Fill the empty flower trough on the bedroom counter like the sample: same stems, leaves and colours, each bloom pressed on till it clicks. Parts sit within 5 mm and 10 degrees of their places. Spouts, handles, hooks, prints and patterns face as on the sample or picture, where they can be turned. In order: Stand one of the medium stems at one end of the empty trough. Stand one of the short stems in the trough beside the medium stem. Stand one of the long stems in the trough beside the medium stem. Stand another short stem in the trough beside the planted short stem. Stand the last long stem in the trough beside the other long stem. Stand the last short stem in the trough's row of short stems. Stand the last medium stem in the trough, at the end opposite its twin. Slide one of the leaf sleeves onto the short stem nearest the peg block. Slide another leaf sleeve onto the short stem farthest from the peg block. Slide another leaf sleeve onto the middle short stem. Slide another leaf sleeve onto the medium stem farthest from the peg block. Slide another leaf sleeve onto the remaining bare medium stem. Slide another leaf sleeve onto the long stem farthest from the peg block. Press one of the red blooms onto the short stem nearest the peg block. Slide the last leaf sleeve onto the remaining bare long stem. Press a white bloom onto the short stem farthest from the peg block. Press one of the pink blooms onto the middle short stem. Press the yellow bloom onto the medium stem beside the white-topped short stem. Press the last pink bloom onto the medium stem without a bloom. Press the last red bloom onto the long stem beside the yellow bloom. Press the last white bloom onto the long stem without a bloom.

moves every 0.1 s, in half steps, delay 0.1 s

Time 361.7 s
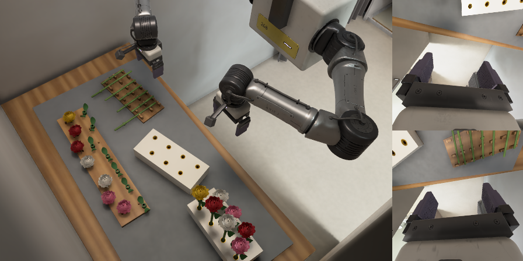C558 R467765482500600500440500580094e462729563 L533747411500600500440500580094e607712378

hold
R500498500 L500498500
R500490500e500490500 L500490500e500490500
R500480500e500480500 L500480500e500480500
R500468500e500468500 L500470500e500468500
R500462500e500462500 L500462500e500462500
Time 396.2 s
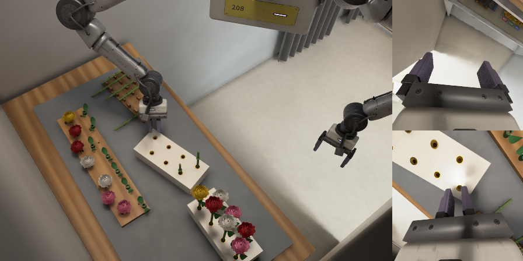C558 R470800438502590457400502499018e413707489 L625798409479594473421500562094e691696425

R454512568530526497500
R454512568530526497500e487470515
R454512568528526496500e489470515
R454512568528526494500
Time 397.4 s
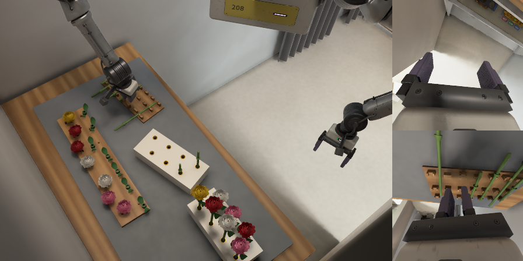C558 R443807480511598515415502553018e408691502 L625798409479594473421500562094e691696425

R460508570525526482500
R462508568522526480500
R460508566520526480500
R460508566520526480500
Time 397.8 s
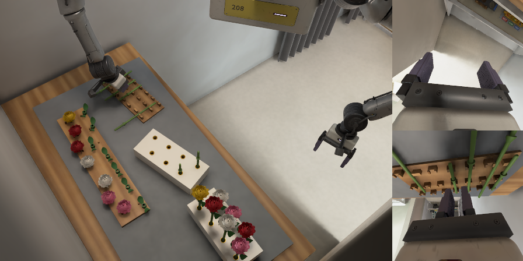C558 R434809495527592527427502568018e407688504 L625798409479594473421500562094e691696425

R463506561520526480500
R472504549517522483500
R479504534511516487500
R488502519505508492500
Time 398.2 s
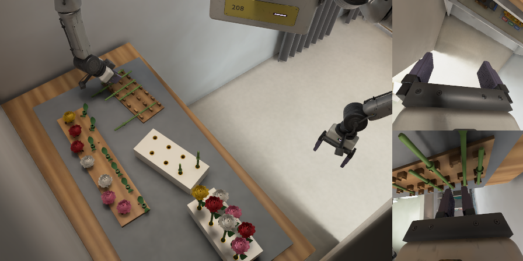C558 R427810507544583533440500580018e408691506 L625798409479594473421500562094e691696425

R495502510504504496500
hold
hold
hold
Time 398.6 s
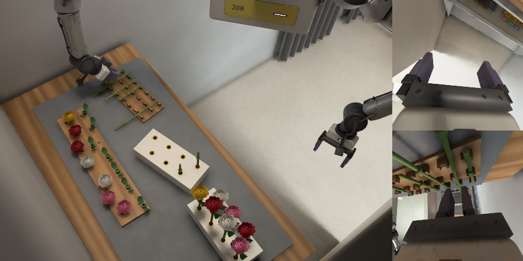C558 R425810510549581533444500583018e409692506 L625798409479594473421500561094e691696425

hold
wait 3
R498520500
R498542500
R500550500500498500500
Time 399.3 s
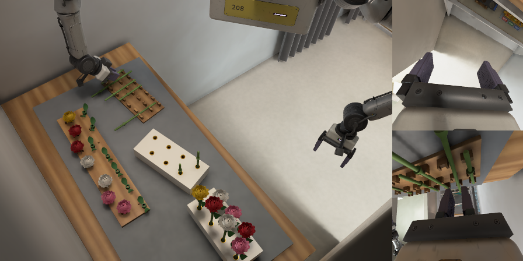C558 R425811510549581533444500583018e409693505 L625798409479594473421500562094e691696425

R500544500e512542481
R498526500e509524485
hold
hold
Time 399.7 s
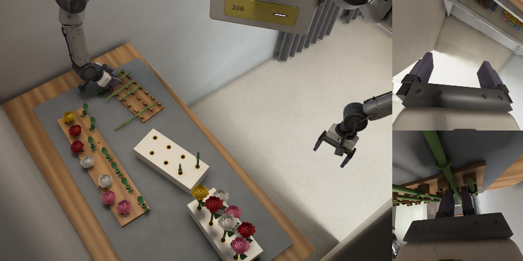C558 R425820510549581534443500582018e411702502 L625798409479594473421500561094e691696425

R500500500500500500494
hold
hold
hold
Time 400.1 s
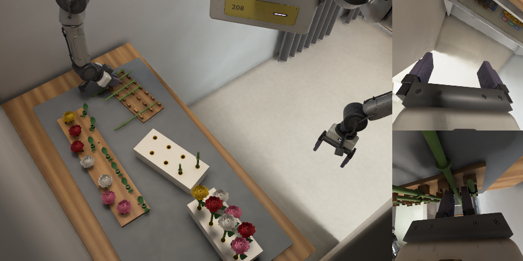C558 R425820510549581534443500582016e411702502 L625798409479594473421500562094e691696425

R500500500500500500496
hold
R500500500500500500497
hold
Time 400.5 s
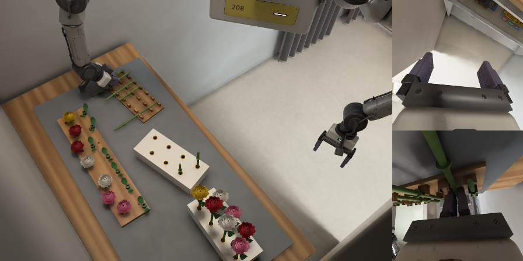C558 R425820510549581534443500582007e411702502 L625798409479594473421500562094e691695425

hold
R500500500500500500505
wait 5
R504472496498498502500
R509446489496496504500
R518442472489488511500
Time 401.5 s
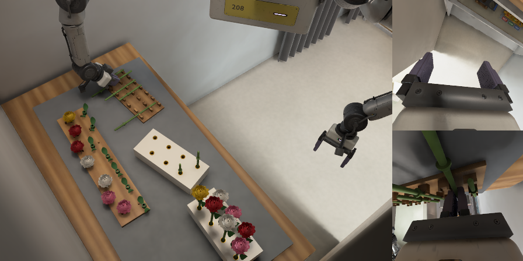C558 R425819510548581534442500582006e411700502 L625798409479594473421500562094e691696425

R530458455483482517500
R543474442480478522500
R543480442478476522500
R541482442478476522500
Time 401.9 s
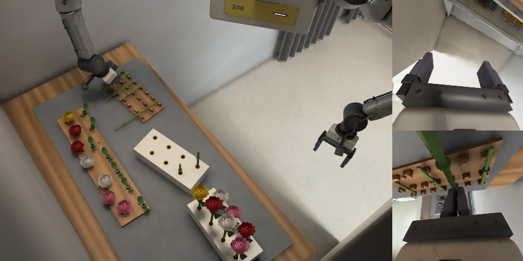C558 R431809502535589530434501575006e407688505 L625798409479594473421500561094e691695425

R539482442476476522500
R541484440476476520500
R541484440473476518500
R541482440473476518500
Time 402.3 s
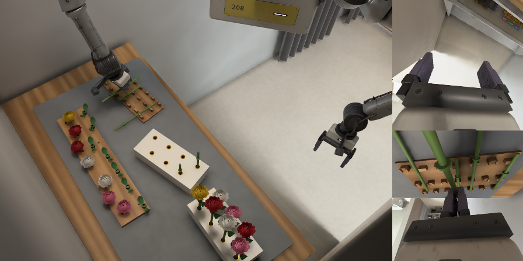C558 R439805490516597519422501562006e407686505 L625798409479594473421500561094e691695425

R541482438471476517500
R543482438471476517500
R543482438471476515500
R543480438471476515500
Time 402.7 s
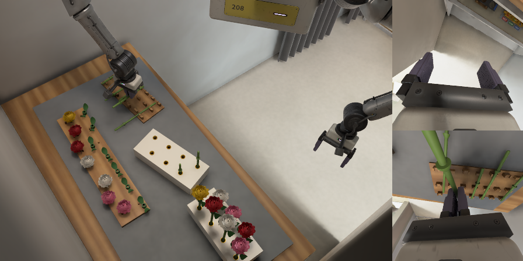C558 R448802477503600501412502548006e407689503 L625798409479594473421500561094e691695425

R543480438471476513500
R545480440471476511500
R545480440469476509500e506526477
R545478438468476507500
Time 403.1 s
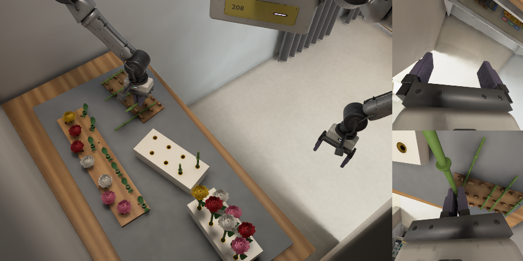C558 R456798465495598481405501532006e408694501 L625798409479594473421500561094e691695425

R547478438468476507500
R547478440468476505500
R547478440468476503500
R547478440468476503500
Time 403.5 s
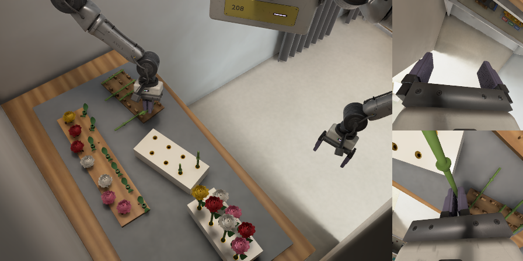C558 R466793452496591459401502515006e410699496 L625798409479594473421500561094e691696425

R549478440468476503500
R549480440468476501500
R547482440468476499500
R549486442468476497500e514528475
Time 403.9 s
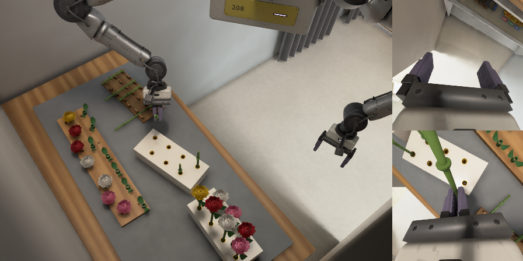C558 R476789439503579439400502497006e412705493 L625798409479594473421500561094e691696425

R551488441470476497500
R551490441469476495500
R549494444469476493500
R550496446469476493500
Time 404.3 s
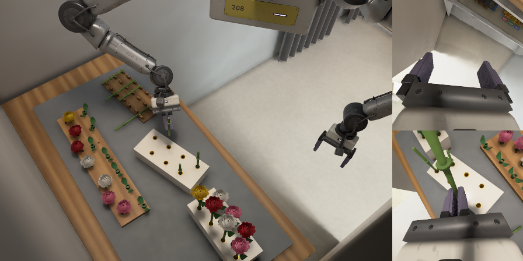C558 R486786427516564425402501480006e415711488 L625798409479594473421500561094e691696425

R548496446471478492500
R538502457477482494500e520526476
R525508470484486495500
R515508485490492497500
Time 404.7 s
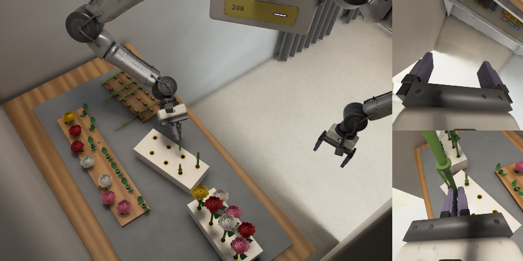C558 R495786417531547417406500465006e420718483 L625798409479594473421500561094e691696425

R507506493
R504502498
R500500498500500500500
hold
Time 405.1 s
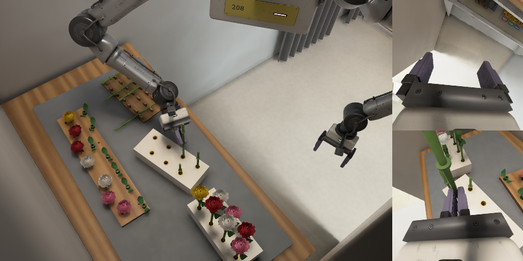C558 R497787414535543417408500461006e421720482 L625798409479594473421500562094e691696425

hold
hold
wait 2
R498508500
R498516502
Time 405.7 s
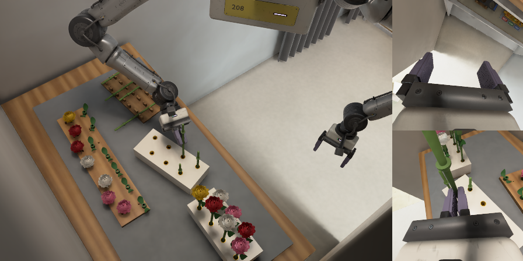C558 R497787414535543417408500461006e421720482 L625798409479594473421500562094e691696425

R498520502
R500520502
R500520500
R500522500
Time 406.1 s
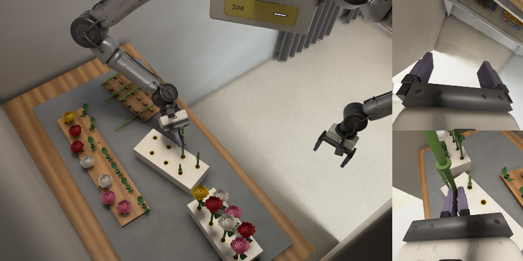C558 R497790414535543417408500461006e422722482 L625798409479594473421500561094e691696425

R500532500
R500544500
R500550500e519524492
R500544500500500500518
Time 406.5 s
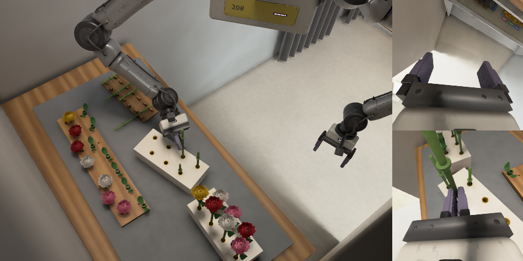C558 R497797414535543417408500461006e425725482 L625798409479594473421500561094e691696425

R500526500
hold
hold
hold
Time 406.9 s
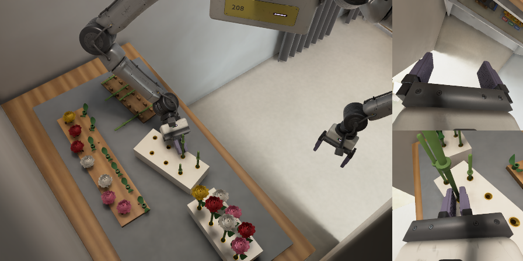C558 R497803414535542416408500461016e428728481 L625798409479594473421500561094e691696425

hold
hold
hold
hold
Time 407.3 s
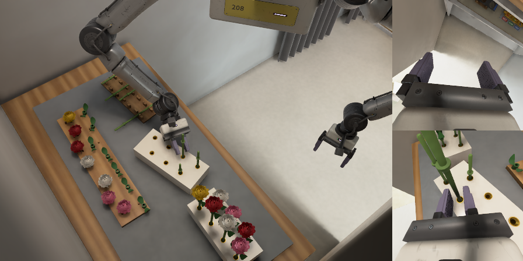C558 R497803414535543417408500461024e428728481 L625798409479594473421500561094e691696425

hold
hold
R488492525
R476486550502502500500
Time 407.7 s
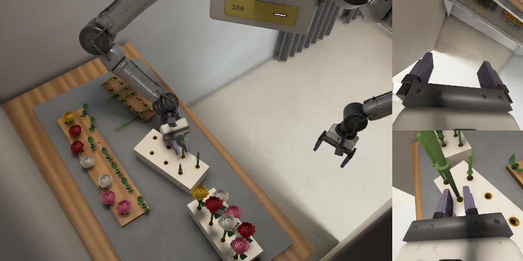C558 R497803414535543417408500461024e428728481 L625798409479594473421500561094e691696425

R460490566512508503500
R453496560525516506500
R452502550531520507500e471462519
R455506542533520507500
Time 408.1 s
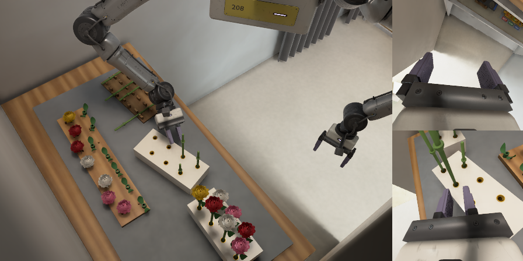C558 R490801426529550419406501467024e422722489 L625798409479594473421500562094e691696425

R455508536531520507500
R457508536533520505500
R457508540533522505500
R457508540533522507500
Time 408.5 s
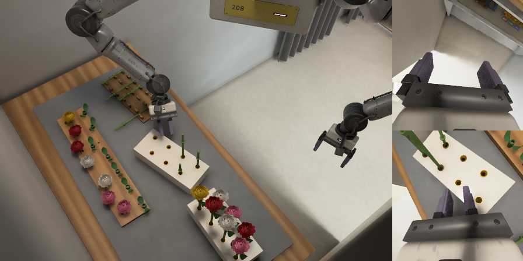C558 R481802434516569429402503481024e418716490 L625798409479594473421500562094e691696425

R459510540533520507500
R459508538533520505500
R457508540534522503500
R457508540534522501500e487472493
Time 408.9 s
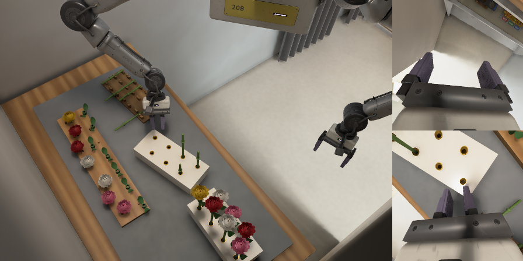C558 R472804442503584445400501496024e415711491 L625798409479594473421500562094e691696425

R459510542534522499500
R459510540532522497500
R459510542532522495500
R461510541534520493500
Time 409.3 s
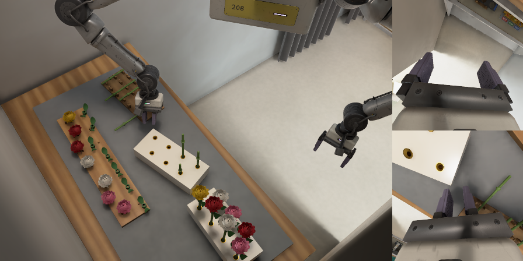C558 R464806451497594467401501512024e412705491 L625798409479594473421500562094e691695425

R463508539534520493500
R463508539531520491500
R461508541531522491500
R461508541533522489500
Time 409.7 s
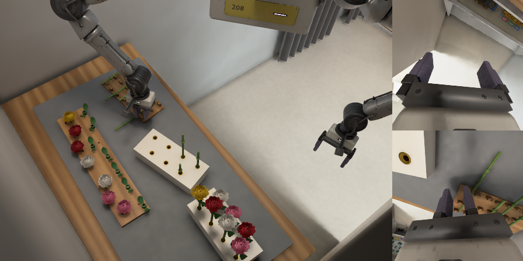C558 R456808459499599489404502527024e410700492 L625798409479594473421500562094e691696425

R463508541533522487500
R465506539531520487500
R465506541529520487500
R465506541529522485500
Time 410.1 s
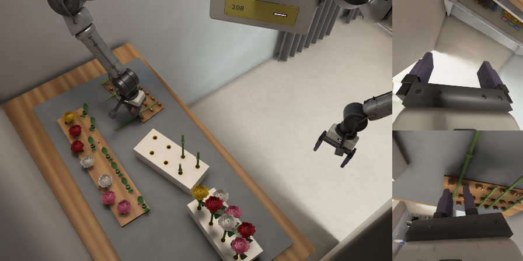C558 R449809467507599511409502541024e409696492 L625798409479594473421500562094e691695425

R465506539531522483500e497490492
R465504539531522483500
R467504537529520481500
R467504541526522480500
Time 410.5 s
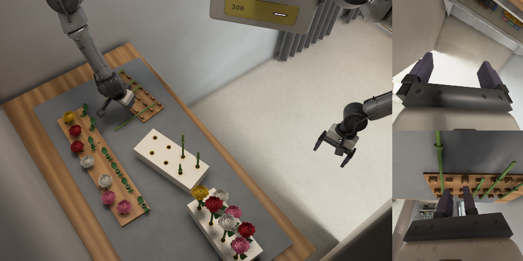C558 R441810475521593529417501555024e408694491 L625798409479594473421500561094e691695425

R467504539526522480500
R469504537527520482500
R476504526521516484500
R484502519515512489500
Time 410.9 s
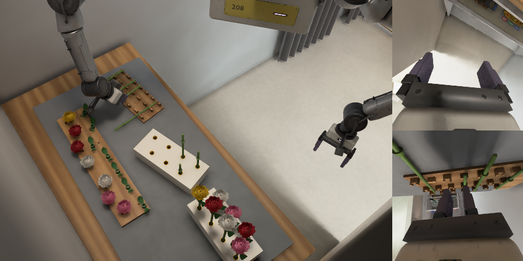C558 R435811483538583542426501567024e409696492 L625798409479594473421500562094e691695425

R489500513509508493500
hold
R498500502
hold
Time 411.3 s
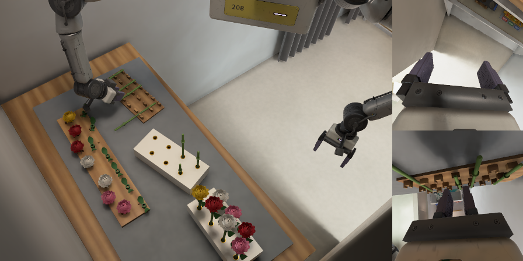C558 R432811486546577545430500572024e410698492 L625798409479594473421500561094e691695425

hold
hold
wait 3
R500522498
R500542498500500498500
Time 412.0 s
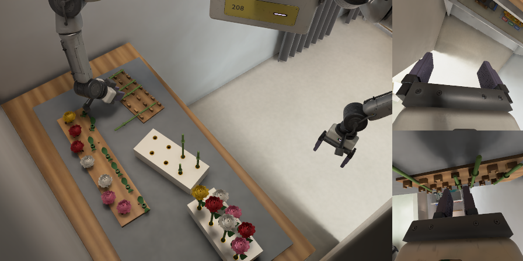C558 R432812486546577545430500572024e410698492 L625798409479594473421500562094e691695425

R502552500
R502544502
R500526500
hold
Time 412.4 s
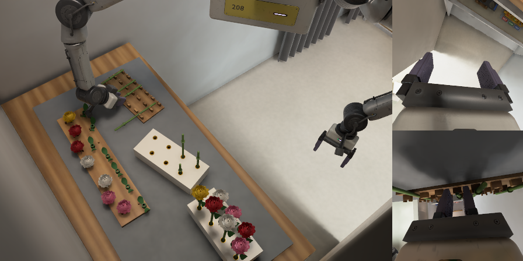C558 R432821487547576545430501572024e413706489 L625798409479594473421500561094e691695425

hold
R498500500500500500494
hold
hold
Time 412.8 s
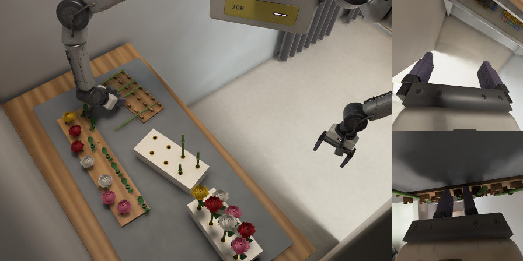C558 R432821486546576545430501572024e414708488 L625798409479594473421500562094e691695425

hold
R500500500500500500494
hold
R500500500500500500496
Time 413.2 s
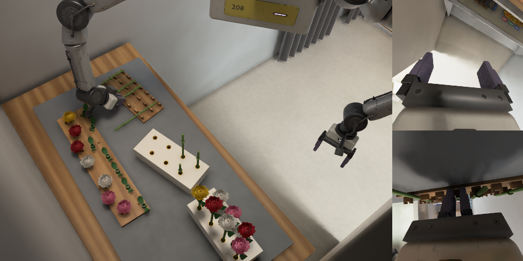C558 R432821486546576545430501572012e414708488 L625798409479594473421500562094e691695425

hold
R500500500500500500497
hold
hold
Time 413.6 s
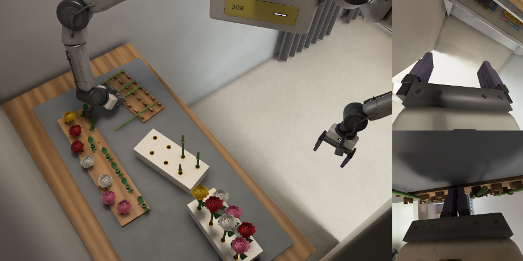C558 R432821486547576545430501572006e414708488 L625798409479594473421500561094e691695425

R500500500500500502505
hold
R500500500500500500500
hold
hold
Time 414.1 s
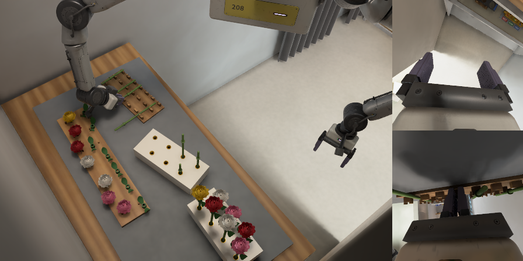C558 R432821486546577545430500572006e414708488 L625798409479594473421500561094e691695425

hold
hold
R504470498498500502500e484470503
R507444489496496504500
R512436473487488509500
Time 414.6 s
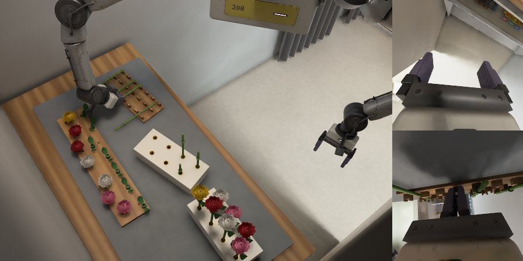C558 R433818486545577544430500571006e413706488 L625798409479594473421500561094e691696425

R524446458479480514500
R534458447475478518500
R533466445473476518500
R529470445473476518500
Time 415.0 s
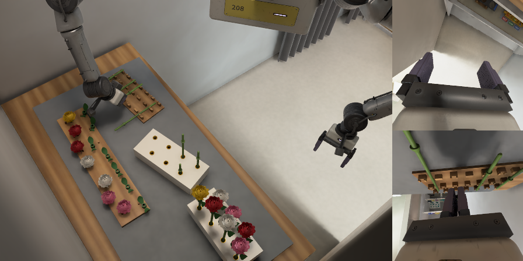C558 R437807477531587538421501561006e408694491 L625798409479594473421500561094e691696425

R531468445473476518500
R531468443473476516500
R531468443471476515500
R531468443469476513500
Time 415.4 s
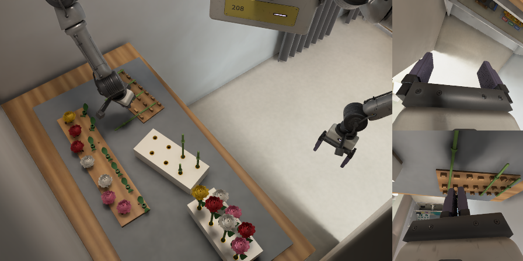C558 R444801466514596524411501546006e407690491 L625798409479594473421500561094e691696425

R533468445469476513500
R533468443471476511500
R535468443471476511500
R535468443469476509500
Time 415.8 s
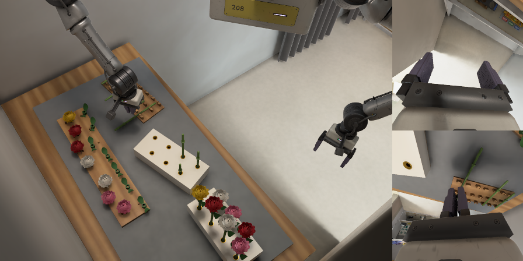C558 R450794454503600504405502530006e407689491 L625798409479594473421500561094e691696425

R535466443469476509500e501500486
R535466443468476507500
R535466443468476505500
R537470445468476503500
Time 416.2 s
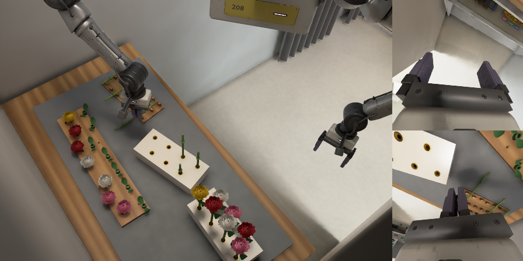C558 R458787442498598482401501513006e407690488 L625798409479594473421500562094e691695425

R537472445468476501500
R539474442466476499500
R537478443468476499500
R539484444468476497500
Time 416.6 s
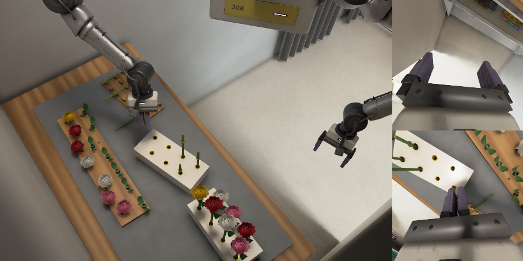C558 R465782430503592460400501496006e408692486 L625798409479594473421500562094e691696425

R539488444468476497500
R539490444467476495500
R539492444469476493500e508520479
R539494444469474493500e510522479
